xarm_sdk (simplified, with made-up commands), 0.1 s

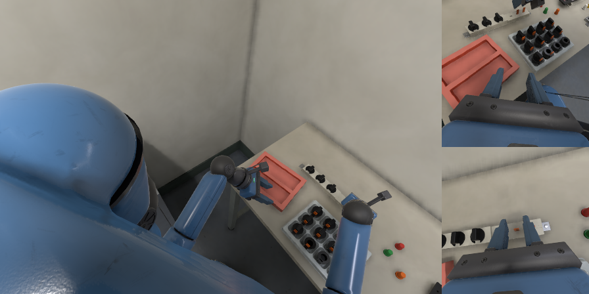R 640 -176 840, 67 -19 -72, -27 -96 0, 33. L 438 108 897, 39 -62 -68, -85 -53 0, 49. Base. Camera 88 46 1603, 47 37 -80, 62 -78 0
right.set_servo_cartesian([640.2, -176.4, 840.2, -179.8, -44.0, -15.8])
right.set_gripper_position(298)
left.set_servo_cartesian([438.2, 108.1, 897.0, 179.9, -47.2, -57.7])
left.set_gripper_position(447)
base.move(0.0, 0.0, 0.0)

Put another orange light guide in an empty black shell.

right.set_servo_cartesian([640.3, -175.6, 837.0, -179.8, -44.0, -15.8])
base.move(0.0, -0.1, 0.0)
